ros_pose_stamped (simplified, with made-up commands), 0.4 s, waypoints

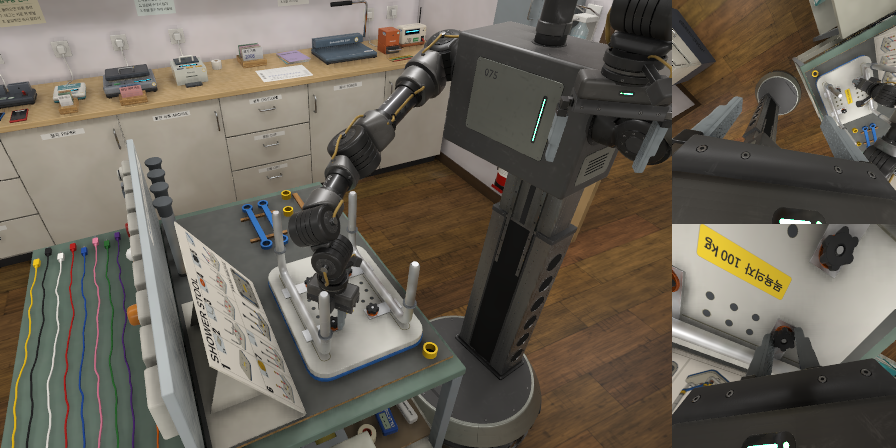R 577 -23 63, 0 0 -100, -53 85 0, 29. L 302 280 557, 0 0 -100, 64 -76 0, 110. Base. Camera 937 553 876, -43 -67 -61, -84 54 -1
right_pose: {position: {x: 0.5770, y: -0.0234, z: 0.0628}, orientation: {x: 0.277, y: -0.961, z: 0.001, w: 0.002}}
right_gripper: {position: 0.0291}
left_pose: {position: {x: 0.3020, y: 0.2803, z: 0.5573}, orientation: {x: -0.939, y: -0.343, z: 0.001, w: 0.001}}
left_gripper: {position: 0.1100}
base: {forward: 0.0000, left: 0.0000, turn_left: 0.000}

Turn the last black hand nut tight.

right_pose: {position: {x: 0.5772, y: -0.0223, z: 0.0628}, orientation: {x: 0.129, y: -0.992, z: 0.001, w: 0.000}}
right_gripper: {position: 0.0411}
left_pose: {position: {x: 0.3018, y: 0.2805, z: 0.5574}, orientation: {x: -0.939, y: -0.343, z: 0.001, w: 0.001}}
